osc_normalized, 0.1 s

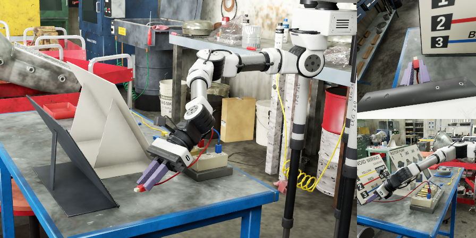R 945 341 56, 76 28 -59, 35 -94 0, 15. Base. Camera 1314 1380 527, -38 -88 -27, -92 39 3

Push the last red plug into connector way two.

[-0.036, -0.020, 0.054, -0.106, 0.005, 0.021, 0.86, 0.000, 0.000, 0.000]
